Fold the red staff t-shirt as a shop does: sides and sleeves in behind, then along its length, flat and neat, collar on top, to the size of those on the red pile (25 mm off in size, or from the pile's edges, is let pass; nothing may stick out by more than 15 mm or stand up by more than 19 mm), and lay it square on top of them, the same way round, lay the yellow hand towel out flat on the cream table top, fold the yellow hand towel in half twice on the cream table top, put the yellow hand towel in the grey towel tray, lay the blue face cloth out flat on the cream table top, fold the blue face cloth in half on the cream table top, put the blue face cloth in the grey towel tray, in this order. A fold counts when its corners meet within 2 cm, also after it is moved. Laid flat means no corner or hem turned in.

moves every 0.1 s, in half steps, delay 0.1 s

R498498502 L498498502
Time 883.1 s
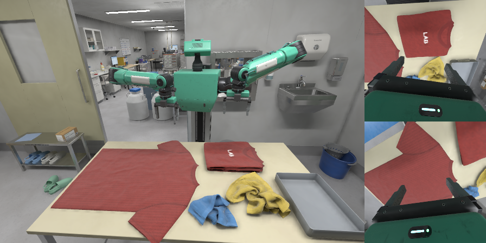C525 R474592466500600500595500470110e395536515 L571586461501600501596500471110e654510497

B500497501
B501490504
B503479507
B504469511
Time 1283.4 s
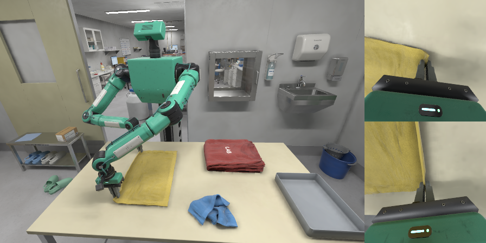C525 R421662486512599499401512508004e330609525 L415661393511599499401511507006e485567430

R523468500502500506500 L523468500500500506500
R525468499502500506500 L524468497
R525470499500500506500 L525468499501500504500
R525472501 L525470501502500506500
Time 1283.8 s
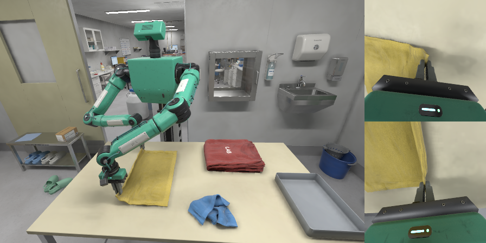C525 R425655485507600500401507508004e336610518 L419655392507600499401507507006e494563427

R527472500501500504500 L527472498
R529472500502500506500e527490450 L529472498501500504500e535480490
R529474498500500506500e522476439 L529472500501500504500
R529474498e522472439 L530474497499500504500
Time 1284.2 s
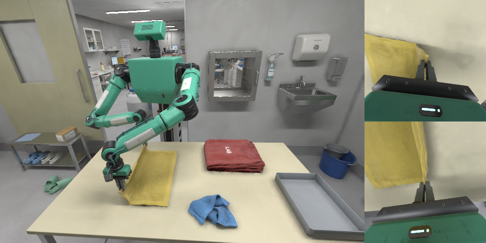C525 R432648484503600500400503508004e344609507 L426648392503600500400503507006e505557424

R529474500501498504500e524470441 L531474499500500506500
R532476501501498504500e526468440 L531474499
R531478499501500504500e529466442 L531474499501500504500
R529478500501500504500e529464444 L531476499501500504500
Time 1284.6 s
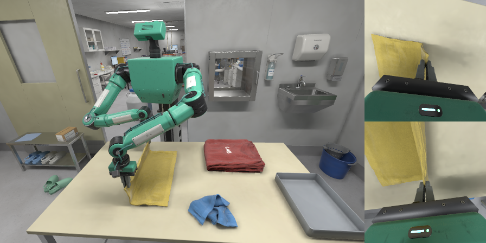C525 R438643484500600500400500507004e348604497 L432643391500600500400500507006e512555423

R531476499501500504500e531462447 L530478497501498504500
R533478499501500504500e535460448 L533478499499500504500
R534482501499500504500e537460450 L533480499499500504500
R535488500499500504500e540460451 L535488498501500504500
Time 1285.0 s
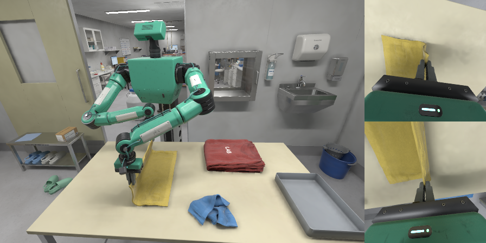C525 R445638483497600501400497507004e355596485 L438638390497600500400497507006e522552423

R535496500502500506500e542464457 L535496498502500506500
R533506499502500506500e544480471 L535504498500500506500
R533512499500500506500 L533512499500500506500
R530518502500500506500 L531520499500500506500
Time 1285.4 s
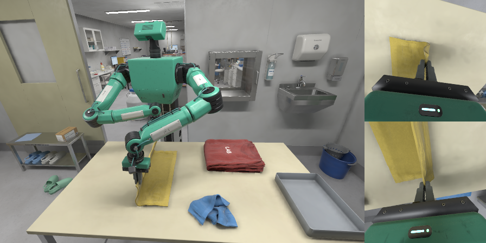C525 R452638482493600501401493507004e365589476 L446638389493600501401493507006e531551424

R527522500500500506500 L529522500500500506500
R525526499 L525524501500500506500
R525526499499500504500 L525524499500500506500
R525524501500500506500 L525526499500500506500
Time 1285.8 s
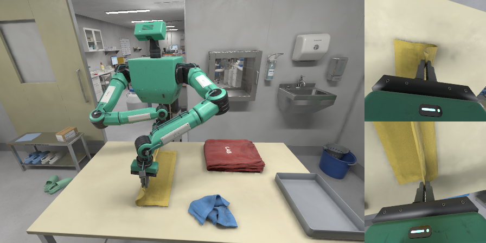C525 R459643482488599501401488507004e374591474 L453643389488599501401488507006e538555426

R527524500500500506500 L527526498500500506500
R527526500500500506500 L525524499500500506500
R525524501502500506500 L527524498500500506500
R523524500502500506500 L525524499500500506500
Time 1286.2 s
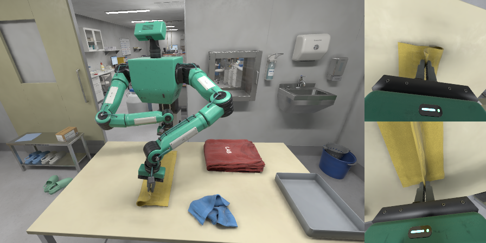C525 R465649481483599501402483507004e383593474 L459649388483599501402483507006e543558429

R523526500500500506500 L525526499500500506500e515512508
R525526501500500506500 L523526500500500506500
R525524501500500506500 L523524500500500506500
R523524500500500506500 L523522500500500506500
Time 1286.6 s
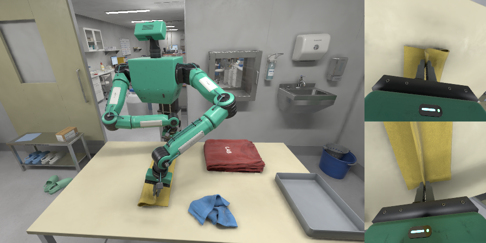C525 R471655481478598502403478507004e391595475 L464655388478598502403478507006e548561431

R521522500499500504500 L521520500500500506500
R517518501499500502500 L518518499
R513512500499500502500 L515514500501498504500
R506508500501500502500 L506506500
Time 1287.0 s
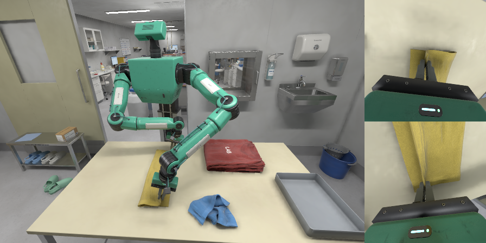C525 R475660480474597502404474507004e398597476 L469660387474597502404474507006e551564433

R504504501501500502500 L504504501
L501500502498500501500
R501500504
hold
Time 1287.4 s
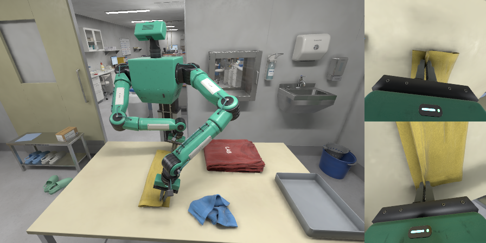C525 R477661480473596503404473507004e400597476 L471662387473596502404473506006e553565434

R499498502
hold
hold
R497498503
L497496503
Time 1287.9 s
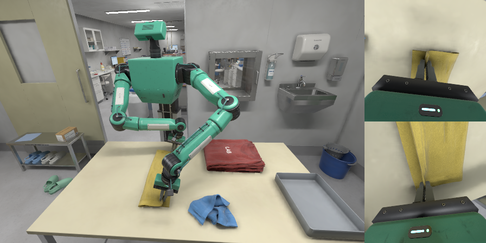C525 R477662480473596503404473507004e400597476 L471662387473596502404472506006e553565434

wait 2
R499498502
hold
R501496504499500496510 L501498502501502496508
R505494503499498488500 L504496501499502488500
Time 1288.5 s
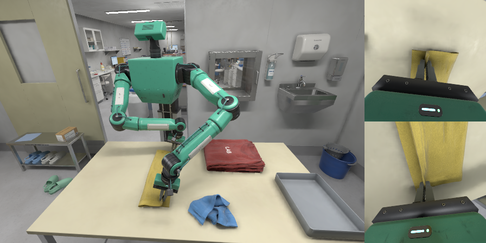C525 R476661480473596503404473507004e400597476 L470661387473596502404472506006e553565434

R507494502497498482518 L506494500497500482512
R506496500498500478500 L507494502498500478500
R509498502499500475526 L509496502499500475508
R511500501499500475500 L511500503499500475500
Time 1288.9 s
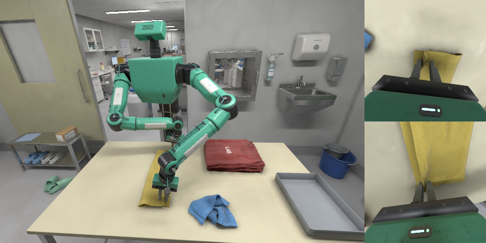C525 R478661480487599501401487507029e393598477 L472661387487599501401487508029e547562431

R513500500499500482500 L513500500498500480500e474490489
R513502502499500488500 L513500500499500488500e483492492
R513502502 L515500502498500494500
R517500501499500496500 L520500503499500496500
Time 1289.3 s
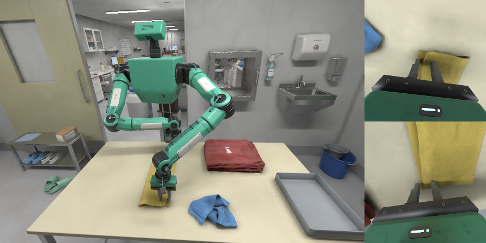C525 R481661480499600500400499507030e390600478 L475661386499600500400499507030e545560430

R519498501 L519498501
R519498501 L519496501
R517496501 L517494501
R515492500 L515492502
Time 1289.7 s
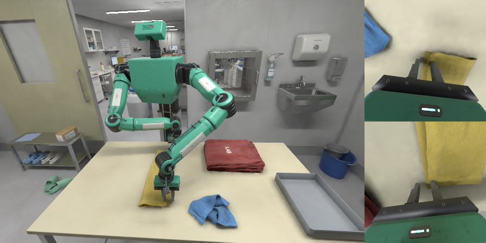C525 R486661480500600500400500507030e394600478 L479661386500600500400500507030e547560430

R511484501 L511482501
R504470501 L504470501
R501456502500500500506 L501456502500500500506
R499444502 L499444502
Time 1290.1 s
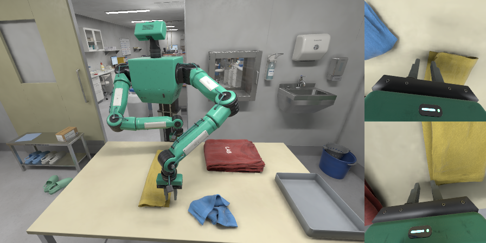C525 R488657479500600499400500507030e395598477 L481657386500600500400500508030e551557431

R497442503500500500505 L499440502500500500511e510466497
R496446501 L497444503
R497462503 L497458503
R497482503
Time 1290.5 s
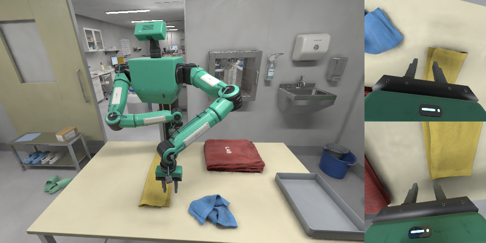C525 R487645479501600500400501507041e395594474 L481645386500600500400500508041e553551431

L499496502
hold
hold
R496496501 L495500504
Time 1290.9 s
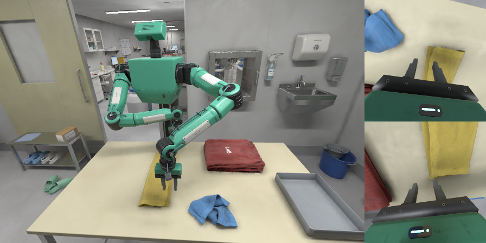C525 R487644479500600500400500507041e395594474 L481644386500600500400500508041e553551431

R494492502500498500500 L490502501500500500494
R488486501500494500500 L481504499
R481480499500492500500 L473508500500500500487
R470472498501490502500 L464512498
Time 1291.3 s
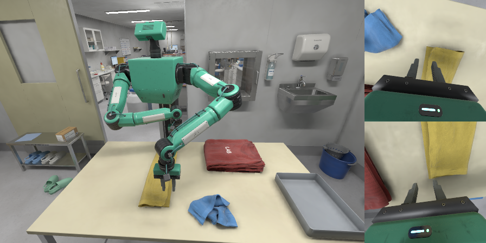C525 R486642479500600500400500504041e393592473 L478645386500600500400500507027e550552430

R464468498501488502500 L462514497500500500492
R460468497500488500500 L462516497
R456472498500486500500 L468516497500500500493
R455474496500484500500 L472516498
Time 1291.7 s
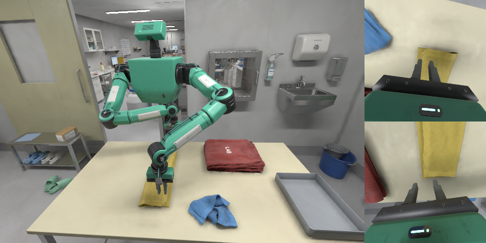C525 R478635478500600500400500495041e385588471 L470649384500600501400500508011e542555428

R458478498500482500500 L477514498498500501497
R460482499499480502500 L485512498
R462486499499478502500 L490510501500500500493
R463486500500476500500 L494510500
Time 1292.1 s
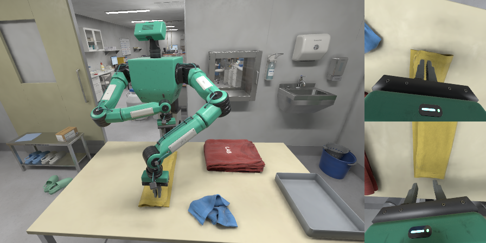C525 R469631477500600500402500483041e379585470 L466652383500600500400500507007e539557427

R460486499500476500500 L496510499
R460486499500476500500 L496512501
R458486500500474500500 L496512501
R456486500500476500500 L498512501
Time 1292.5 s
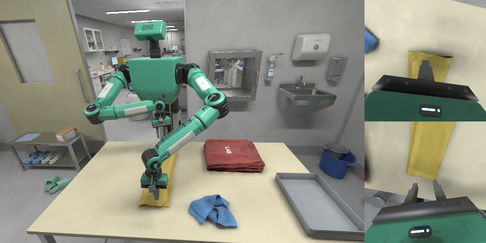C525 R460628477500600500407500463041e368579469 L465656383500600501400500508000e536560427

R454486499500476500500 L500514500
R452488499500476500500 L500514500e487506500
R449488498500476500500 L501514502
R450488500500474500500 L500512500
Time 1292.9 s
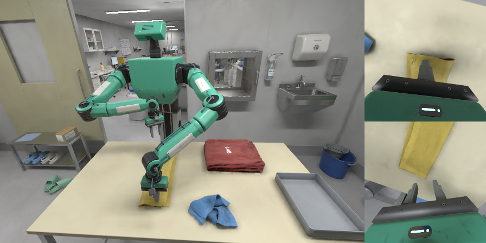C525 R451626476500600500415500448041e360575470 L465659383500600501400500508000e535561427

R448488501500474500500 L501512502
R448488499500476500500 L501508502
R448488499500478500500 L501504502
R448490499501478502500 L502502501
